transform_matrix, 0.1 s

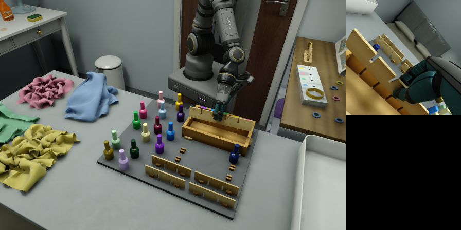R 340 292 892, 20 6 -98, 94 26 21, 1, tips 13 34 105, 18 47 105, 3 47 105. Base. Camera 948 589 1439, -59 -50 -64, -65 76 1
matrix: -0.265 0.942 0.204 0.340 0.964 0.258 0.060 0.292 0.004 0.213 -0.977 0.892; gripper: 0.001; thumb: 0.013 0.034 0.105; index: 0.018 0.047 0.105; middle: 0.003 0.047 0.105
base: 0.000 0.000 0.000

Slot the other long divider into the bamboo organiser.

matrix: -0.265 0.940 0.215 0.335 0.964 0.257 0.064 0.291 0.005 0.225 -0.974 0.877; gripper: 0.000; thumb: 0.013 0.039 0.103; index: 0.017 0.044 0.105; middle: 0.003 0.046 0.105
